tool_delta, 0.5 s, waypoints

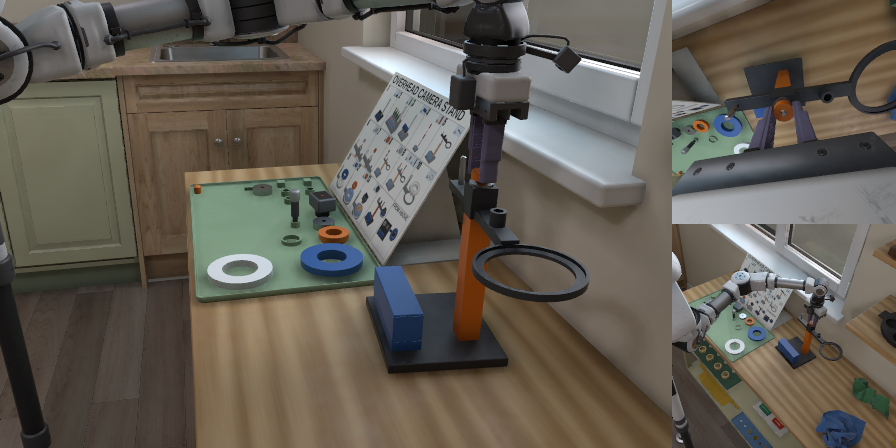R 184 235 739, 1 100 0, 18 0 -98, 25. Base. Camera 492, 0 39 92, 100 -1 0

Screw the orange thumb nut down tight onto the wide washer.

R500500502500500502515 B500500500
